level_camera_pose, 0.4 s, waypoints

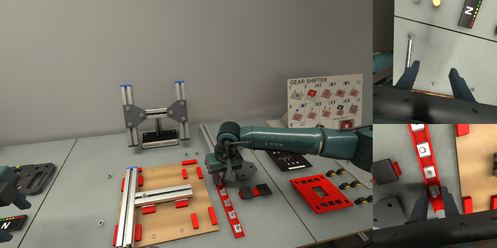R 120 500 347, 0 100 0, -98 0 -19, 26. L -389 389 165, 0 100 0, -18 0 98, 58. Base. Camera 1381, 0 59 81, 100 0 0
R530625337500600500402500481026 L403597291500600500482500598058 B500500500

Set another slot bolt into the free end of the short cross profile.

R530625337500600500402500481000
